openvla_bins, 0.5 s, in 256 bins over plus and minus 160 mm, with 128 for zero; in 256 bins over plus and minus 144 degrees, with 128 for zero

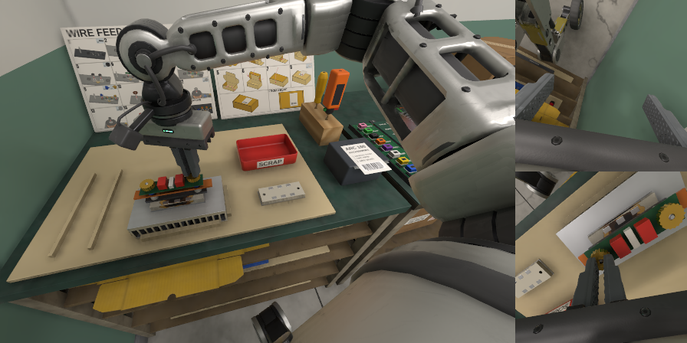R -135 -4 390, 0 71 70, -99 -10 11, 8. L -313 319 -91, 0 71 70, -86 36 -36, 110. Base. Head -30 45. Camera 408, 0 -71 -70

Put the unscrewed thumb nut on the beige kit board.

128 128 128 128 163 163 77 128 128 128 128 128 128 255 128 128 128 128 128
